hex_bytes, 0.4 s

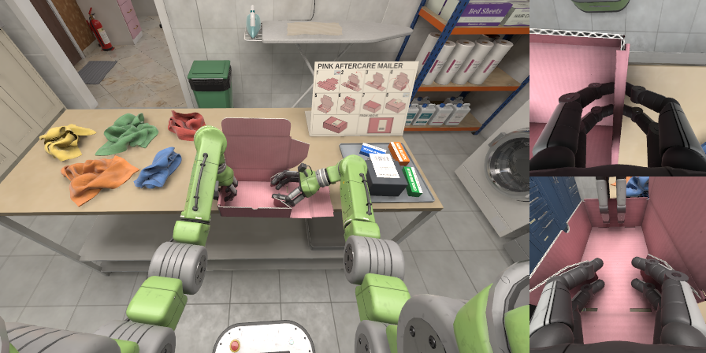R 44 650 446, -88 47 0, 0 0 100, 39, tips 18 -28 146, 18 28 146, -18 28 146, -18 -29 146. L -144 658 437, 0 100 0, -100 0 -1, 3, tips 19 10 141, 18 -9 141, -18 -10 141, -18 9 142. Base. Head -3 52. Camera 1507, 0 78 62, 100 0 0

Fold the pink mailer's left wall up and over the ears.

7367E86517E87E3810AC6800800800800800800800800800800800800800800800800800800FFF800800800800800800800800800800800800800800800800800
